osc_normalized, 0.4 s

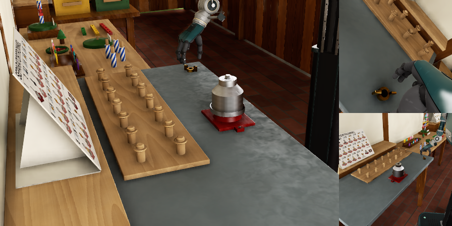R 154 -487 52, 0 -1 -100, 98 -19 0, 69, tips 14 4 124, 24 88 125, 7 89 125, -10 40 66, -21 40 60. Base. Camera 1468 656 615, -65 -63 -42, -68 73 -4

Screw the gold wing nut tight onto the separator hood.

[0.030, 0.018, -0.159, 0.004, -0.002, -0.105, 0.01, 0.003, 0.074, 0.000, 0.000, -0.076, 0.000, 0.000, -0.076, 0.000, 0.000, 0.000, 0.000, 0.000, 0.000, 0.000, 0.000, 0.000, 0.000]
